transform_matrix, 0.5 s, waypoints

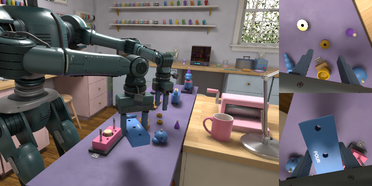R 531 -133 913, 0 0 -100, -76 -64 0, 56. L 546 175 896, 0 0 -100, 70 -71 0, 54. Base. Camera 732 -670 1212, -31 90 -29, 94 34 3
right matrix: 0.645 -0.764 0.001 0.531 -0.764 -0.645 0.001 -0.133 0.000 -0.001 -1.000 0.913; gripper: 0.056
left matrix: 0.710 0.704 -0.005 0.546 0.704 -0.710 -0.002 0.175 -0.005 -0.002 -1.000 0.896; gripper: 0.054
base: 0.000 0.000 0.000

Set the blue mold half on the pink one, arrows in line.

right matrix: 1.000 -0.005 0.002 0.486 -0.005 -1.000 0.002 -0.109 0.002 -0.002 -1.000 0.928; gripper: 0.046
left matrix: 0.710 0.704 -0.004 0.546 0.704 -0.710 -0.002 0.175 -0.004 -0.002 -1.000 0.896
